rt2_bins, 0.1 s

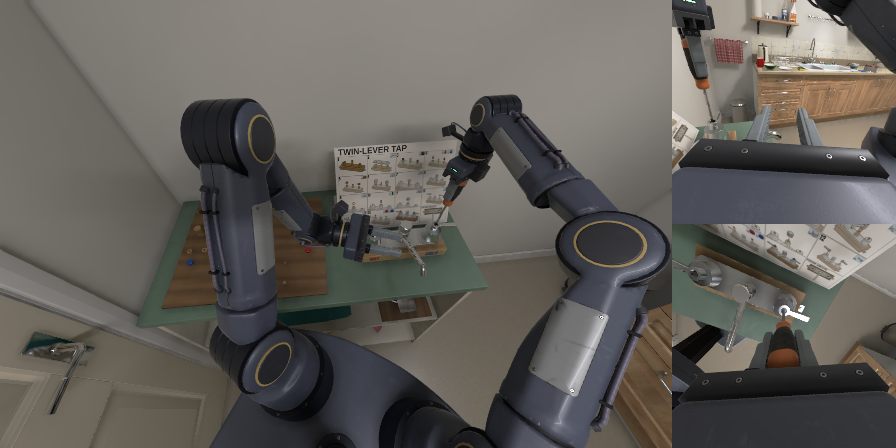R 610 -56 1118, 0 0 -100, 86 -51 0, 29. L 391 37 1099, 23 -97 -5, -97 -23 0, 36. Base. Head 25 52. Camera 41 33 1583, 56 27 -79, 43 -90 0

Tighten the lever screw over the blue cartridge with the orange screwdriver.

0 128 128 128 128 128 87 254 128 128 128 128 128 128 172 128 128 128 128 128
